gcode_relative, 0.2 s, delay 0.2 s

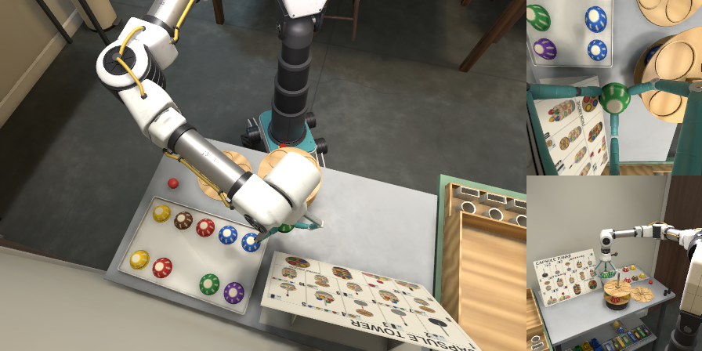R 580 -230 124, 0 0 -100, -46 89 0, 49, tips 0 -29 169, 27 16 170, -27 16 170. Base. Camera 764 -328 879, -40 10 -91, 27 96 -1

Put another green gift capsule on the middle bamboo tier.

G91 G1 X-26.9 Y35.8 Z6.8 A0.0 B0.0 C5.7 S33.9
